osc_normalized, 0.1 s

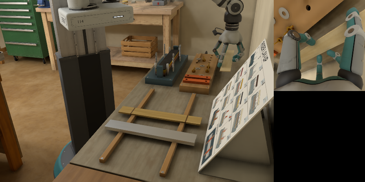R 445 585 36, 1 0 -100, 72 69 1, 46, tips 0 -31 133, 98 -33 140, 18 25 133, -18 25 133, -100 -33 140. Camera 1382 -328 491, -82 37 -44, 43 90 -5

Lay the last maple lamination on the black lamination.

[-0.072, -0.099, 0.057, 0.000, 0.000, 0.000, 0.61, 0.000, 0.000, 0.000, -0.010, 0.003, 0.008, 0.000, 0.000, 0.000, 0.000, 0.000, 0.000, 0.008, 0.000, 0.004]
